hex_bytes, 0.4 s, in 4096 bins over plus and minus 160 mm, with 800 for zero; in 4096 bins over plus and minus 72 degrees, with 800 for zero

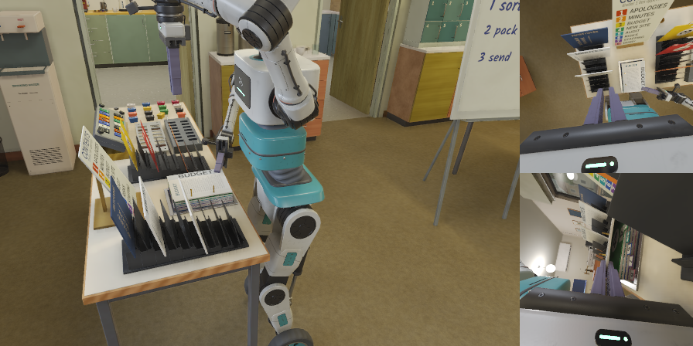R -147 675 1216, -5 11 -99, -6 99 11, 4. L -214 273 939, 0 100 -1, -35 0 94, 14. Base. Camera 1540, 1 49 87, 100 -3 0

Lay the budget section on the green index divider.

8007FF8007F78007FFDB3800800800800800800E49800800800
